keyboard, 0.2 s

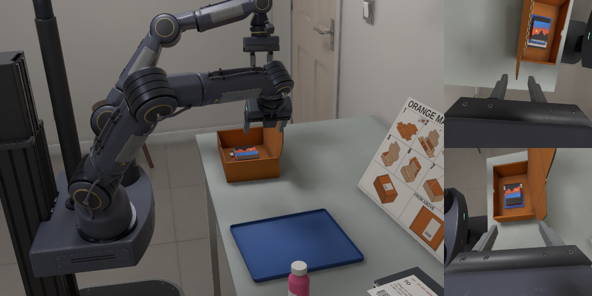R 81 539 1293, -10 78 61, 99 4 11, 83. L 101 497 1651, -2 98 -21, -99 -6 -16, 40. Base. Camera 733, -2 42 91, 100 6 0

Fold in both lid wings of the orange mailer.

R> d43 r2 w1 i2
